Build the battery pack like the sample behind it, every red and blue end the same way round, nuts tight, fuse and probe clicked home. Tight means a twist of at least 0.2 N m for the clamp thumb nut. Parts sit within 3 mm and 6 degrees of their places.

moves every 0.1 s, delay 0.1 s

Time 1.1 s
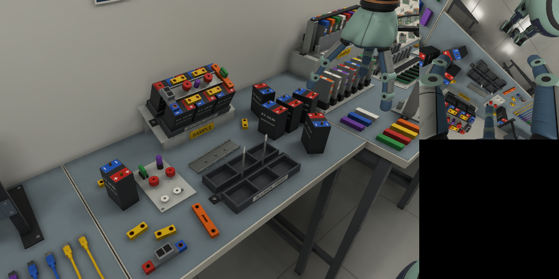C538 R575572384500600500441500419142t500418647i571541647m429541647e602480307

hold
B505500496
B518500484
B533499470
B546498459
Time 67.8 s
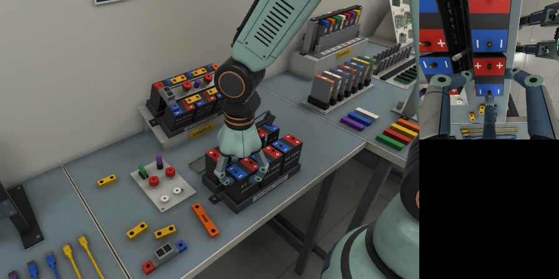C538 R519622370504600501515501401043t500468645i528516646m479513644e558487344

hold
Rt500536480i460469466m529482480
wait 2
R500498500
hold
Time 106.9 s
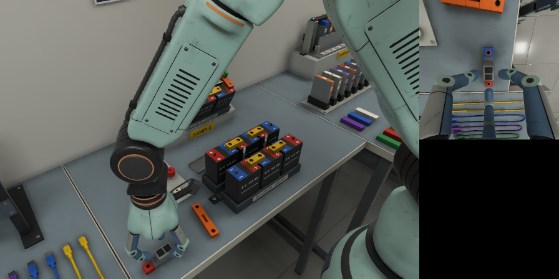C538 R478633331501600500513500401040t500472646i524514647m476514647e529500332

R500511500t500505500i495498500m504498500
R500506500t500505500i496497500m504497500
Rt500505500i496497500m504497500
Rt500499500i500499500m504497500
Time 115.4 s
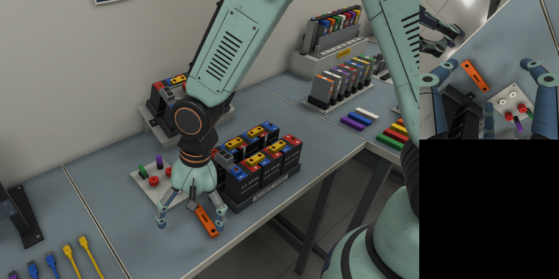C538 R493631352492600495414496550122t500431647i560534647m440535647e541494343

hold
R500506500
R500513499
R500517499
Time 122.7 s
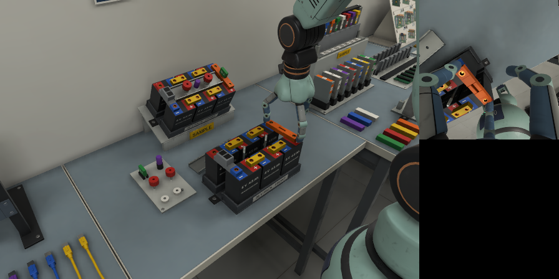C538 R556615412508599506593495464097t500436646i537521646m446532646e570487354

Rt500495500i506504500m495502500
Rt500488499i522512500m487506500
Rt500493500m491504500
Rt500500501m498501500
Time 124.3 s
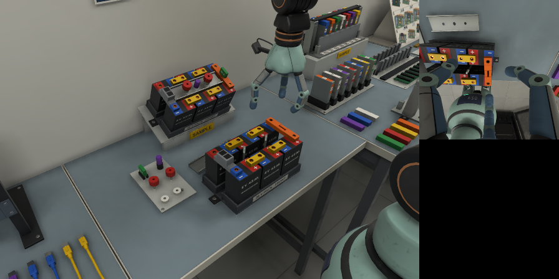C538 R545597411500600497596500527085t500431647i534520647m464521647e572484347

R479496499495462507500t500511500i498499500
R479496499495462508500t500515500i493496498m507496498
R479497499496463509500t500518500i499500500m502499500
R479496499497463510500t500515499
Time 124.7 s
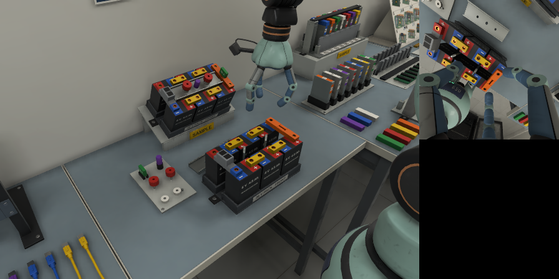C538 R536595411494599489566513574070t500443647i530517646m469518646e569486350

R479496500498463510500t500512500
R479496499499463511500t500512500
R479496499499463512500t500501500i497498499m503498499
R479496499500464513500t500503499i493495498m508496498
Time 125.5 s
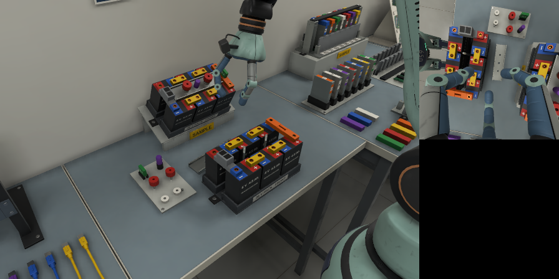C538 R517592411479594474459516590052t500462646i528516645m472516645e564490359

R479509499502465516500t500500501
R479522499503466517500
R480534499504468517500
R485545499503475514500
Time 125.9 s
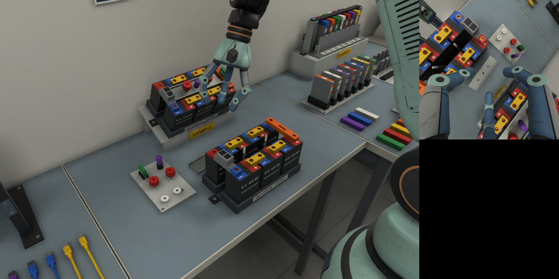C538 R508598410473590466418497557058t500463647i532518646m469518646e560495365

R489552500503482510500m499500500
R493553500502489506500
R496550500501494504500
R499538500501498502500
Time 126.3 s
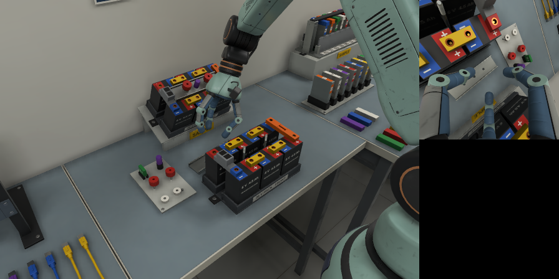C538 R504620410471587462408485536058t500463647i532518646m468518646e553505376

R500525500
R500512500
hold
hold
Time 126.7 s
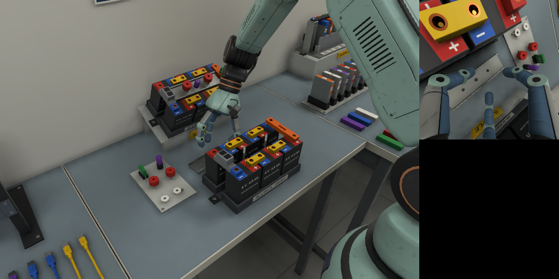C538 R503630410470587462408483534058t500463647i532518646m468518646e550511381

R500501500
R500506500
R500512500
R500516500500501500500
R500518500t500505500i496498500m504498500
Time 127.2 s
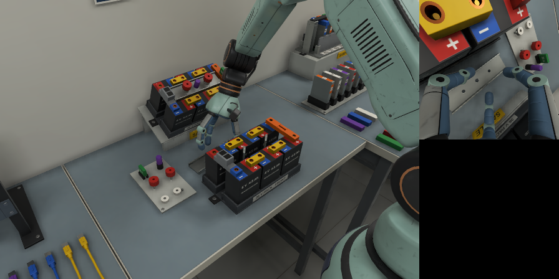C538 R503633410470588462408483535058t500463647i532518646m468518646e550512382

R500516500
R500512500t500506500m504498500
R500506500i496498500m499500500
Rt500503499m503497499
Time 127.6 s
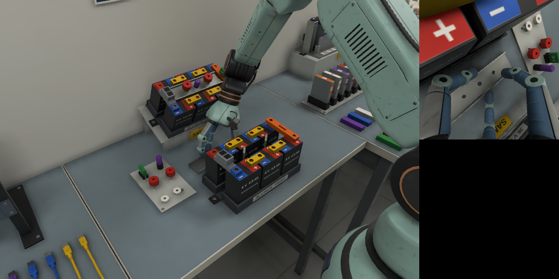C538 R504639410470588462408483535051t500468647i529517646m471518646e548516385

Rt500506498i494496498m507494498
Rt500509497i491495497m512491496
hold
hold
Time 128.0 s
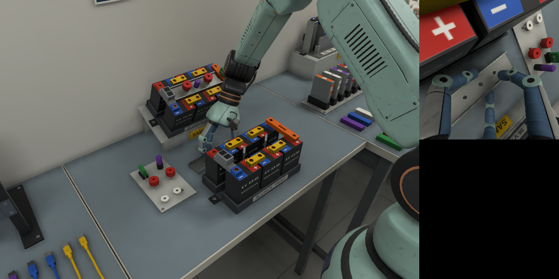C538 R504639410470588462408484535043t500469646i521512644m473519646e548516385

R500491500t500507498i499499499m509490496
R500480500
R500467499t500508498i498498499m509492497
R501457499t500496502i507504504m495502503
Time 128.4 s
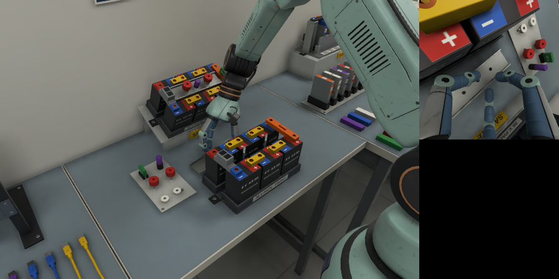C538 R503634410470588462408483535030t500475644i519511643m480511643e549514384

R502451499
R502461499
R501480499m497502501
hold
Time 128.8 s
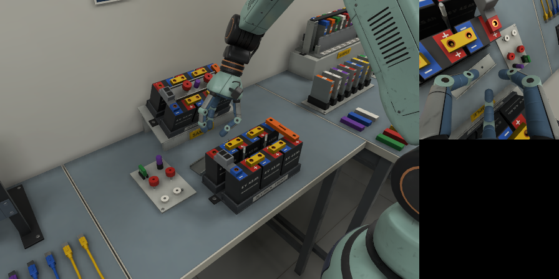C538 R504616410469588463408483535043t500470647i525514647m474514646e554504376

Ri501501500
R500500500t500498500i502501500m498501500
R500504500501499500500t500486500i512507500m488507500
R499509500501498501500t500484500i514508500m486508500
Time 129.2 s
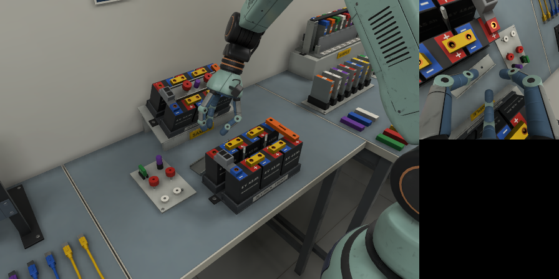C538 R504616409470588463408483535046t500469647i527515647m473515647e554503375

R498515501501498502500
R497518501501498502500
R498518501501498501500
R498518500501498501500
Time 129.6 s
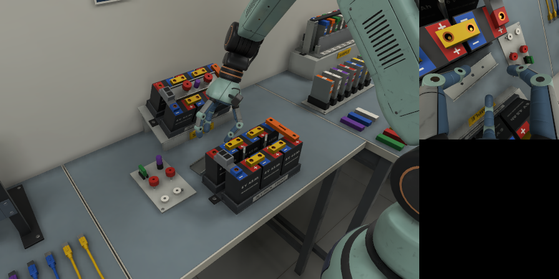C538 R503622410469588463407481532075t500454647i539522647m461522647e553506377

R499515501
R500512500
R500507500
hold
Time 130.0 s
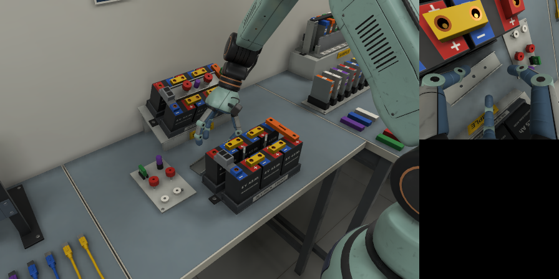C538 R503628410469588463407480530076t500454647i540523647m460523647e551510380

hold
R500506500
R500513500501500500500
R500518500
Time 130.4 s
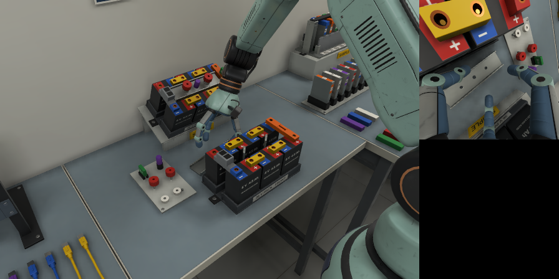C538 R503630410469588463407480530076t500454647i540523647m460523647e550510381

R500519501
R500516500
R500512500
R500507500
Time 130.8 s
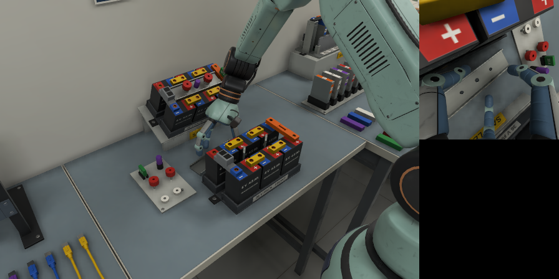C538 R503637410469588464407480530076t500454647i540523647m460523647e549514384

hold
hold
Rt500506500i495497500m505497501
Rt500512500i489494500m510494500
R500501500t500512500m510494500
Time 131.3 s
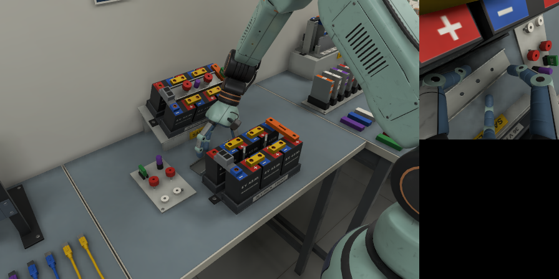C538 R503639410469588464407479530071t500457647i538522647m463522647e548515384

Rt500501500i496498500m504498500
Rt500500499i498499499m502499499
Rt500509498i490494497m510494497
Rt500513497i487493496m513492496
hold
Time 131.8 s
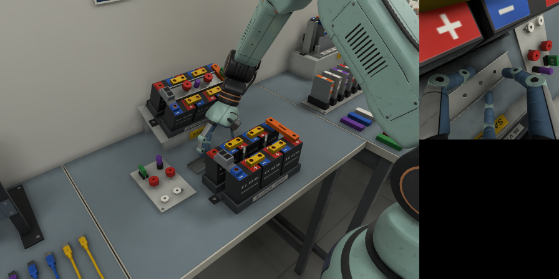C538 R503639410469588464407480530052t500465646i528516646m471517646e548516385

Rt500509498i494496498m510491497
R500500500t500509498m508490497
Ri499499500m507489497
R500501500
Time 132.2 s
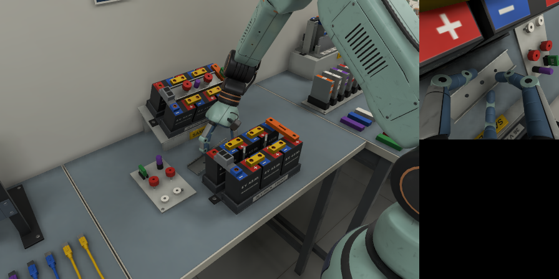C538 R503639410469588464407480530040t500467646i518510643m475519646e548516385

hold
R500501500
R500502500
hold
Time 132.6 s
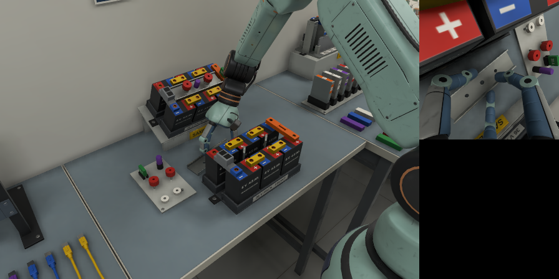C538 R503639410469588464407480530040t500468646i518510643m475519646e548516385

Rm507487497
R500502500
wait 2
R500492500
R500480499
R500466499
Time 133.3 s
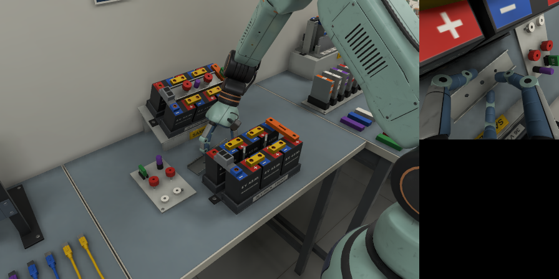C538 R503638410469588464407480530040t500467647i518510643m474518647e548515384

R501457499t500499501i508505503m498502501
R502452499t500495502
R502461498i507504503
R502480499m497503501
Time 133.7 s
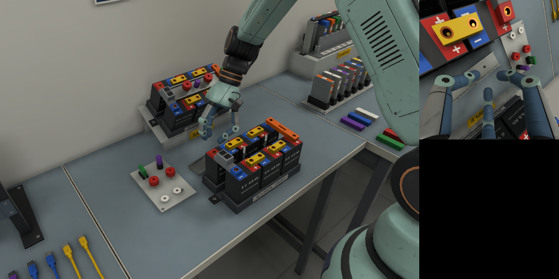C538 R503621410469588464407479530038t500472646i523513645m477512646e553506377

hold
hold
hold
R499505500t500498500i502501500m498502500
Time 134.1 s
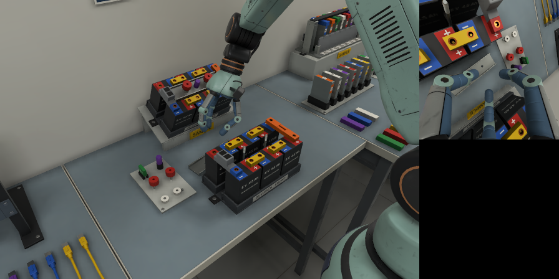C538 R504616410469588464407479530043t500470646i526515647m474515647e554503375

R498511500t500486500i513507500m488508500
R497516500501500501500t500484500i514508500m486508500
R497518500m489506500
R498518500
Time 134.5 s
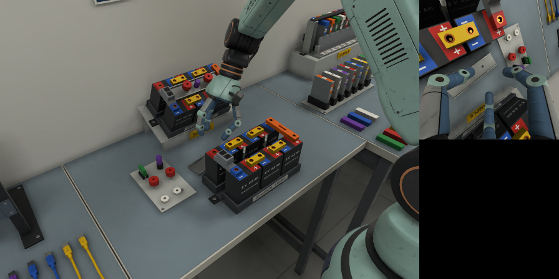C538 R503620410468588464407479530065t500459647i535520647m466520647e553505376

R498517500500500501500
R498514501
R500511500
R500506500
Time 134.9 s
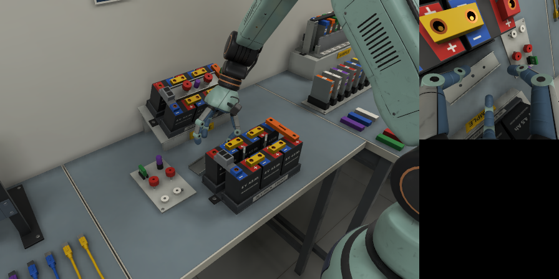C538 R502627410468588465407478530075t500454646i540523647m461523647e551509379

hold
hold
hold
R501506500
R501513500
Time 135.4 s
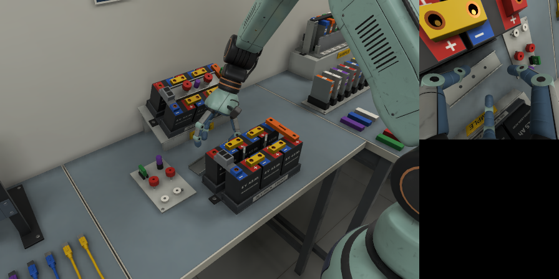C538 R502629410467588465407478530076t500454646i540523647m461523647e551510380

R500518500
R499518500
R500516500
R500512500t500505500i496498500m504497500
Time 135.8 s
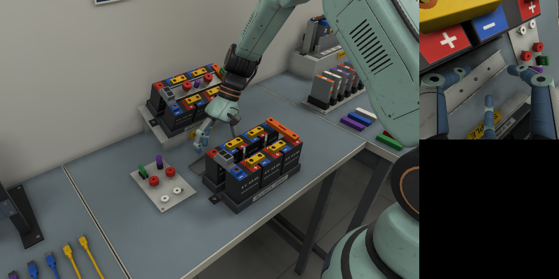C538 R502635410468588465407478530076t500454646i540523647m461523647e549513383

R500508500
Rt500505500i496498500m504498500
R500502500t500505500i496498500m504497500
R500502500t500501500i499499500m501499500
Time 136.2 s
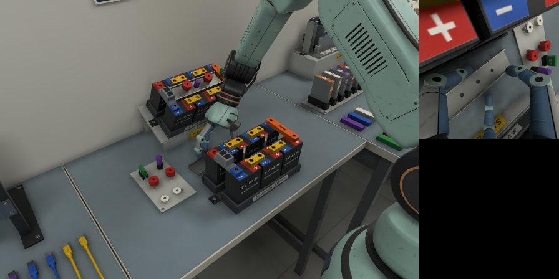C538 R502639410468588465407478530068t500458647i536521647m464521647e548515384

R500503500t500505499i494496499m506496499
Rt500510498i487493497m512492497
Rt500514497i482490495m517489495
Rt500499501i502501501m497501501
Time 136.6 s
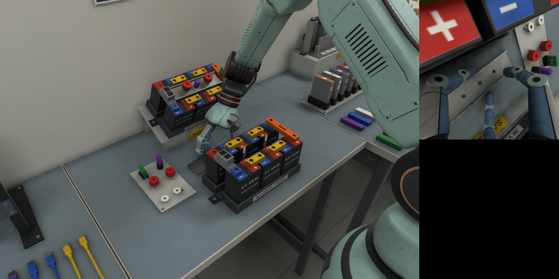C538 R502640410468588465407478530054t500464646i530517646m471517645e548516385

Rm494502501
R500501500t500496502i510506503m492501502
Rt500496501m494501501
Rt500503501i496498500m503496501
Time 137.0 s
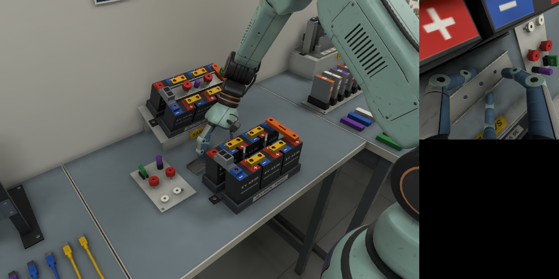C538 R502640410468588465407478530054t500465646i530517647m470519646e548516385

Rt500504500m507494501
Rt500505500m504496500
Rt500500499i496497500m498499500
Ri496498500
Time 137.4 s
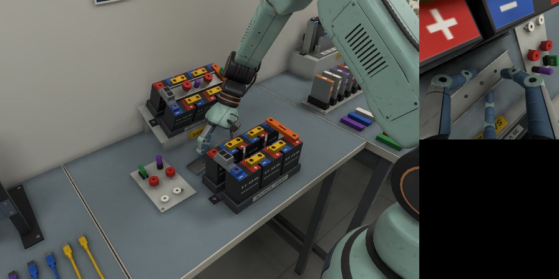C538 R502640410468588465407478530049t500467647i527516647m473518647e548516385

Rt500502499i499500499m502497499
Rt500508498i493496497m510492497
R500501500t500514496i487492494m517488494
Rt500517495i483490492m520486491
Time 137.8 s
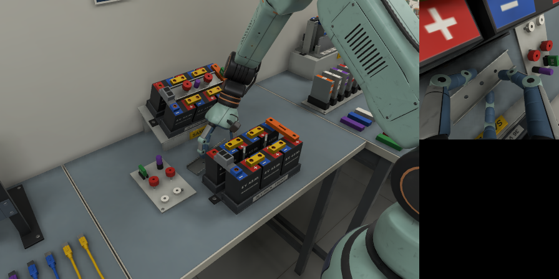C538 R502640410468588465407478530044t500467646i522513645m474518646e548516385

Ri488493495
Rt500516495m514482492
Ri499499500m511480493
Rm510479493
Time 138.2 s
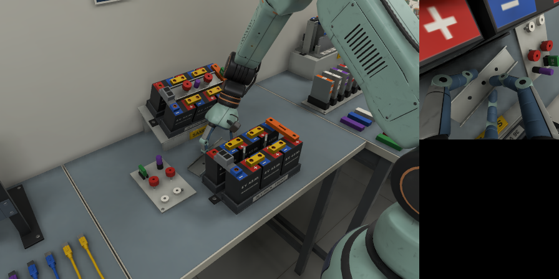C538 R502640410468588465407478530030t500469646i508504639m480521645e548516385

hold
hold
R500499500
Rm510478493
R500497500
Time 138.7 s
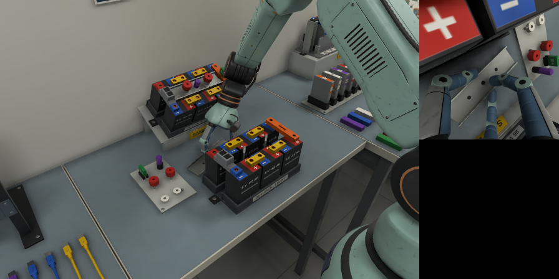C538 R502640410468588465407478530031t500468646i508504639m479520646e548516385

R500495500
R500493500
R500492500
R500494500m512478491
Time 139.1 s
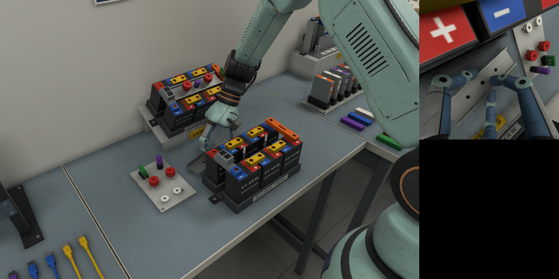C538 R502638410468588465407478530032t500468646i508504639m477519646e548515384

hold
hold
hold
R500488499
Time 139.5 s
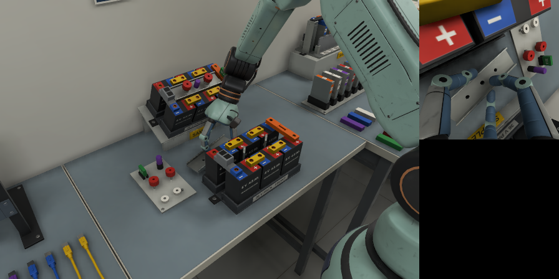C538 R502636410468588465407478530032t500468647i508504639m476518646e549514383

R501475499m511478492
R501460500
R501450500
R504446497500500499500
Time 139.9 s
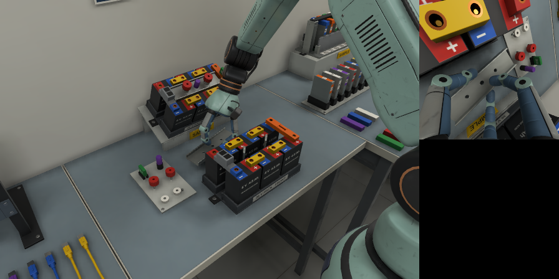C538 R502627410467588465407478530032t500467647i508504639m475517647e551508379

R510448493500501499500
R523457485499504499500
R535467478499507499500
R542482473499509499500
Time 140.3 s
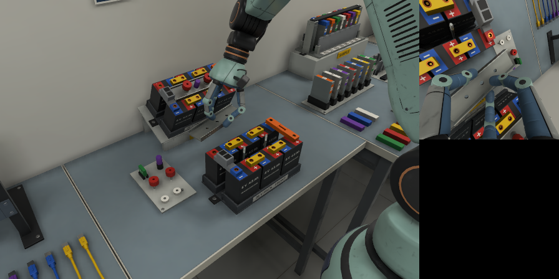C538 R507605406467588466408479533032t500467647i508504639m474517647e559496367

R543494471499509498500
R539501474498508498500
R531507480498506499500
R518514489499503499500
